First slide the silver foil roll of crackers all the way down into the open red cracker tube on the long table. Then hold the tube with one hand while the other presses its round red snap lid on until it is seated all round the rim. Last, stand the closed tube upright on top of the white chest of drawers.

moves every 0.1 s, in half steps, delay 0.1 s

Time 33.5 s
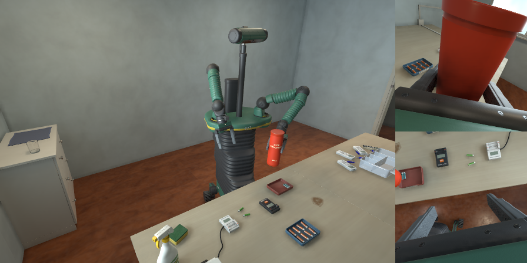C524 R541663563522592466417500444107e521555649 L616670558453531417413499549079e692598655

B470433460
B470433459
B470434459
B470435461
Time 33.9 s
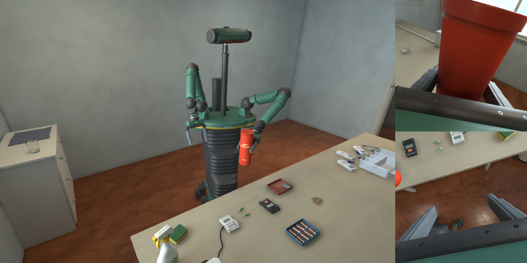C524 R494663575518591464411500455107e484555663 L568670561444531424419500559079e655598647

B472436462
B473438462
B473440463
B474443466
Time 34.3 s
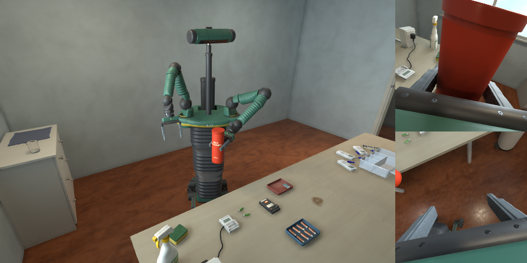C524 R450663592514591462406500466107e451555681 L521670570435531431427500568079e619598645

B476446468
B478449469
B479452471
B481456473
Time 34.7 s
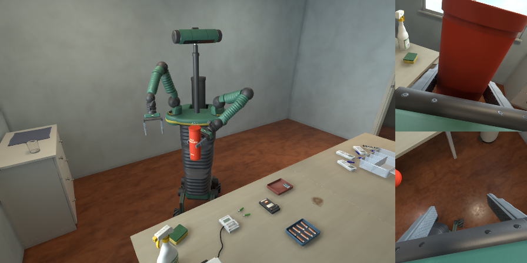C524 R414663611510591461403500476107e425555699 L483670582428531438434500575079e588598646

B483461476
B485465479
B487469482
B489474484
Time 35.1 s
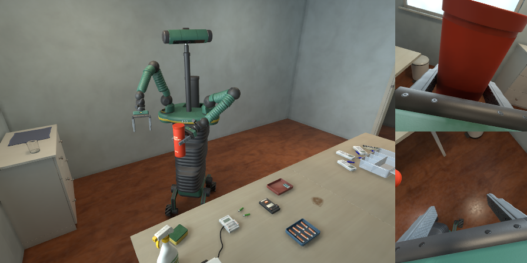C524 R390663627507591460401500483107e407555714 L456670593424531443440500580079e566598649

B491479487
B493485491
B496490494
B498495497
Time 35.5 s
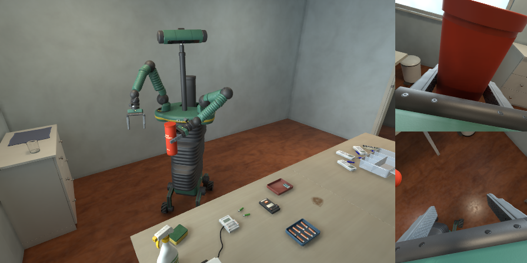C524 R377663637505591460401500487107e398555723 L442670599422531446443500582079e554598652

B500497498
B502495497
B505490494
B507484491
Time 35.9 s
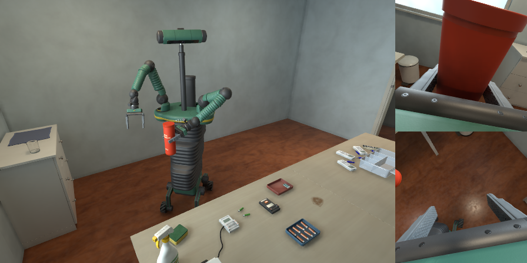C524 R375663638504591460401500488107e395555724 L440670600421531447444499583079e551598652

B509478488
B510473484
B512468481
B514464479
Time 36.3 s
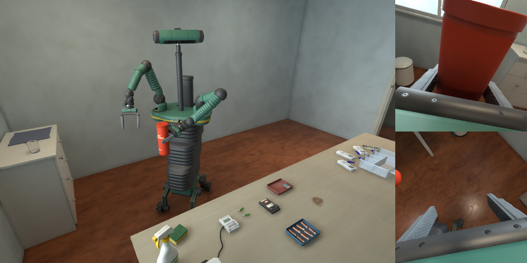C524 R362663640503592460400499492107e385555726 L425670599419531450447499585079e537598647

B516460476
B518456474
B519452471
B520448469
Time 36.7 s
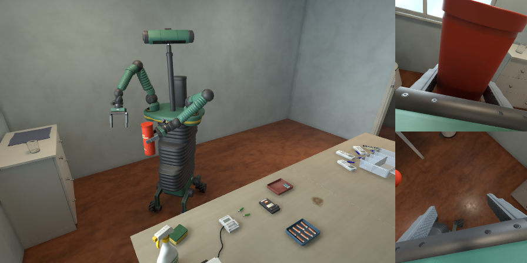C524 R337663645500591460400500499107e366555729 L397670600416531456454500589079e512598639

B522444467
B523441465
B523439464
B524437463
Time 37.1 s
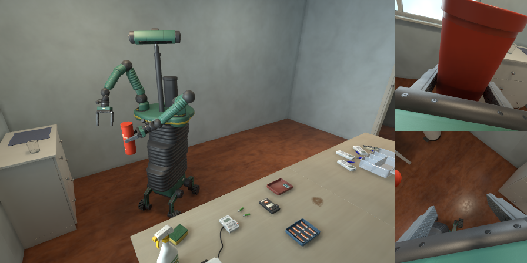C524 R302663655496591460400500509107e340555736 L358670605412531465463499593079e476598632

B525435461
B525433460
B526432460
B526431460
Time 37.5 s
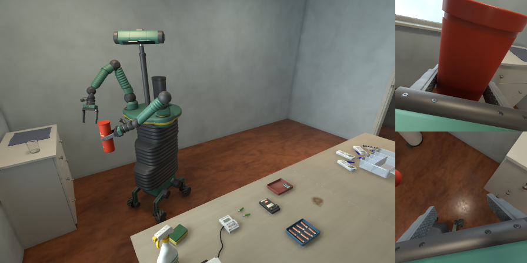C524 R263663672491592461402500521107e310555748 L312670615408531475474499597079e434598628

B526431460
B526432459
B526432460
B525433461
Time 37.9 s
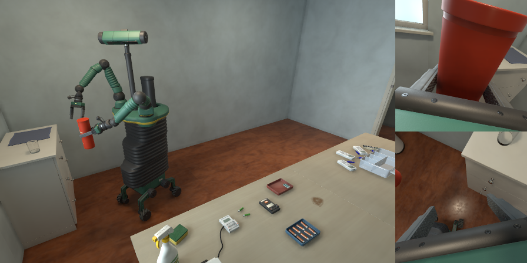C524 R224663694487591462405500532107e281555763 L266670632406531487486500599079e389598630

B525435461
B524437462
B523439464
B522442466
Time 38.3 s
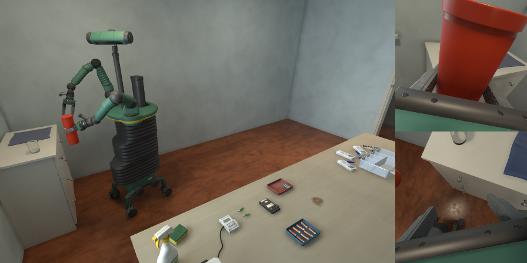C524 R190663720482591464410500543107e255555782 L224670653405531498498500600079e346598636

B521445467
B520448469
B519452472
B518456474
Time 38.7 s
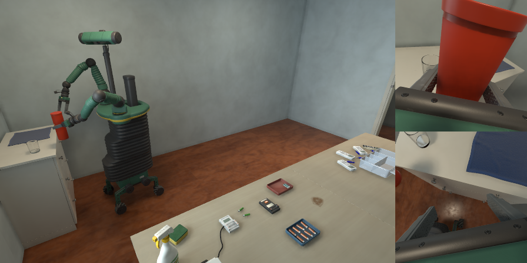C524 R164663745479591466415500552107e234555800 L191670675405531508508500600079e311598646

B516460476
B514465479
B512470482
B510474485
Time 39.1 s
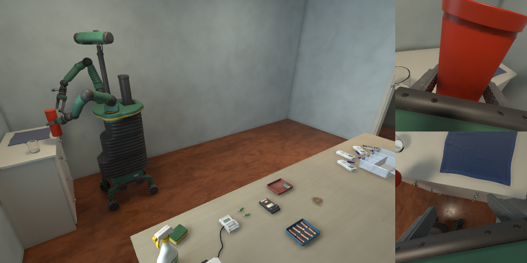C524 R146663765476591467419500558107e221555814 L168670694406532515515500599079e285598655

B508479488
B506485491
B504490494
B502495497
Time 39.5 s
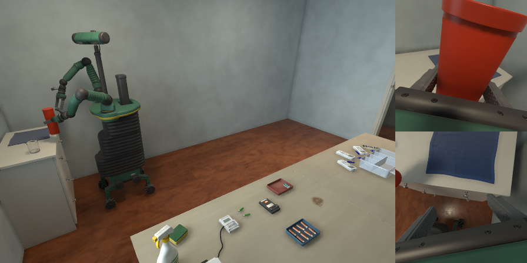C524 R138663776475591468421500562107e214555822 L157670704407532518519500598079e273598661

hold
hold
L488498489
L468502480
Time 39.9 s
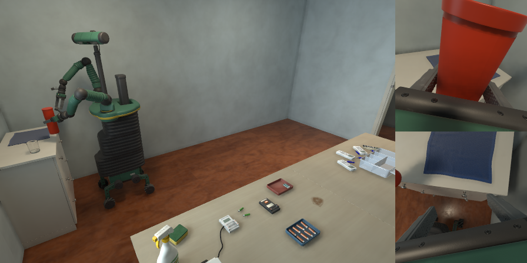C524 R137663777475591468422500562107e213554823 L156670705407531519520500598079e271598662

L447508469
L430512457
L420512449e467560489
L421516447501500502500
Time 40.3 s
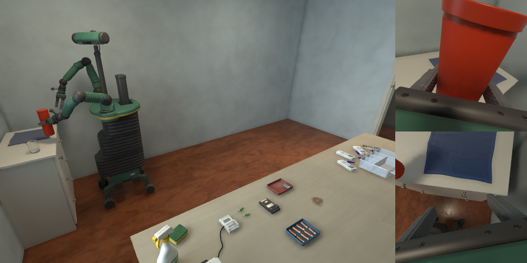C524 R137663777475591468422500562107e213555823 L145672698407531519520499598079e266604661

L438528458
L460540471
L480548486500498500500
L495552497
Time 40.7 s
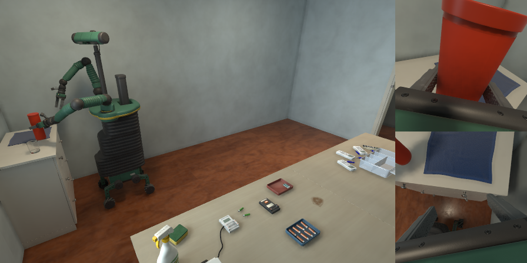C524 R137663777475591469422500562107e213554823 L131679689407531520520499598079e260619659

L503542503
L504526502
L503516500
L503512500
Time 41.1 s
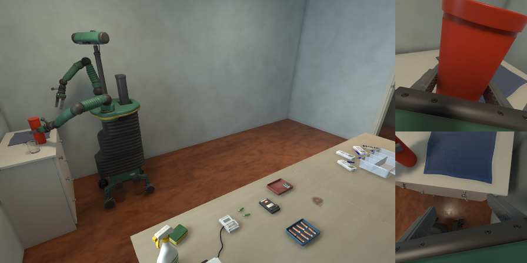C524 R137663777475591468422500562107e213554823 L130688689407531519520499598079e259627658

hold
L503506500
hold
hold
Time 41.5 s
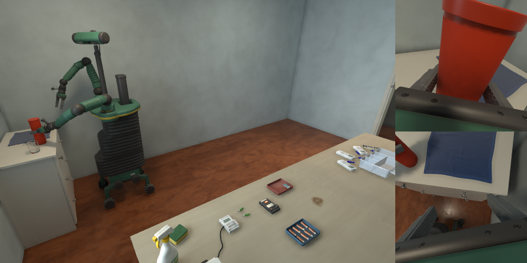C524 R137663778475591468422500562107e213554824 L130689689407530519520499598079e258629658

L502498499500500500500
hold
hold
hold
hold
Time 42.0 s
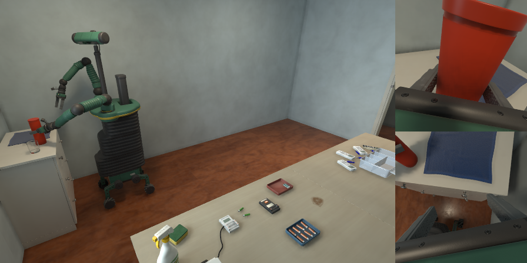C524 R137663777475591468422500562107e213555824 L130689689407530519520499598079e258628658

L503496500
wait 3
L501496502500500500522
hold
hold
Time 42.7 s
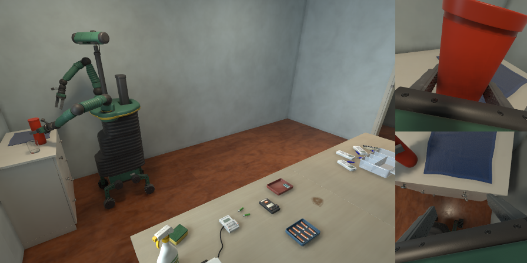C524 R137663777475591468422500562107e213554823 L130689689407530519520499598087e259628658

hold
L504498502
L518500500
L537500495502500499500
